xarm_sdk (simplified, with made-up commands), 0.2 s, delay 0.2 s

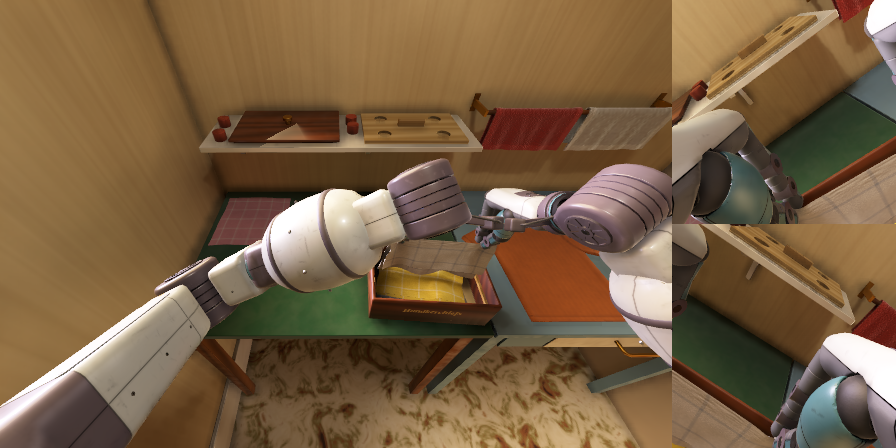R 556 -324 260, 9 0 -100, 100 -4 9, 0, tips 17 48 153, 26 62 154, 6 63 154. L 571 -146 260, 10 0 -100, -99 7 -10, 0, tips 22 -50 154, 33 -63 155, 6 -60 154. Base. Head 0 46. Camera 187 -1 683, 70 0 -72, 0 -100 0
right.set_servo_cartesian([556.5, -323.8, 259.7, 174.7, 0.0, 87.8])
right.set_gripper_position(0)
right.move_thumb(17.1, 48.3, 153.4)
right.move_index(25.9, 62.2, 154.4)
right.move_middle(6.0, 63.5, 154.0)
left.set_servo_cartesian([570.6, -145.8, 260.0, -174.5, 0.6, -94.0])
left.set_gripper_position(0)
left.move_thumb(21.6, -49.7, 153.6)
left.move_index(33.4, -63.0, 155.2)
left.move_middle(5.5, -60.0, 154.2)
base.move(0.0, 0.0, 0.0)
head.move(-0.1, 45.7)

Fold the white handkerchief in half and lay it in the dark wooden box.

right.set_servo_cartesian([534.3, -339.8, 233.2, 174.8, 0.0, 87.3])
right.set_gripper_position(2)
right.move_thumb(24.1, 76.5, 142.3)
right.move_index(28.9, 43.5, 147.1)
right.move_middle(6.6, 55.9, 150.0)
left.set_servo_cartesian([549.9, -161.2, 233.7, -174.5, 0.1, -94.4])
left.move_thumb(24.3, -77.7, 141.7)
left.move_index(28.4, -43.7, 146.7)
left.move_middle(6.6, -52.0, 150.0)
